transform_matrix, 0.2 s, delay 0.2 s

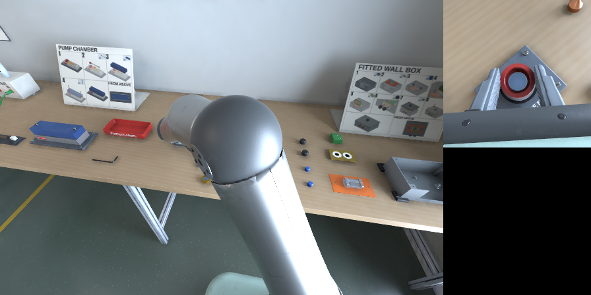R 511 281 80, 53 -41 -74, -61 -79 0, 41. Base. Head 10 46. Camera 12 164 594, 69 12 -72, 17 -99 0
matrix: 0.584 -0.615 0.530 0.511 -0.458 -0.789 -0.410 0.281 0.670 -0.004 -0.742 0.080; gripper: 0.041
base: 0.000 0.000 0.000
head: 0.168 0.798

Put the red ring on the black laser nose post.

matrix: 0.583 -0.614 0.531 0.511 -0.458 -0.789 -0.409 0.281 0.670 -0.005 -0.742 0.074; gripper: 0.001
